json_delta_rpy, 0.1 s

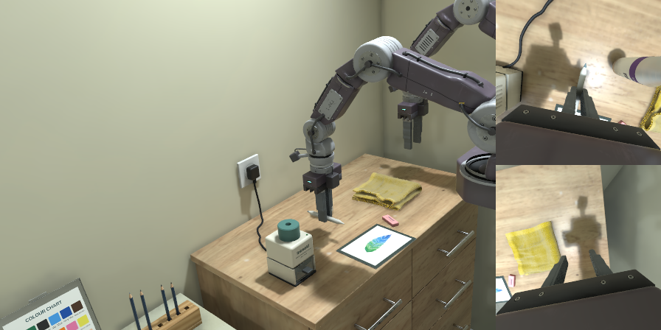R 486 -213 132, 0 0 -100, 4 -100 0, 51. L 497 236 64, 0 0 -100, 2 -100 0, 12. Camera -308 1177 762, 70 -60 -39, -68 -72 -12

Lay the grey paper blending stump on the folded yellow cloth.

{"left": {"position": {"x": -9.4, "y": -20.6, "z": 1.7}, "grip": 0.08}}
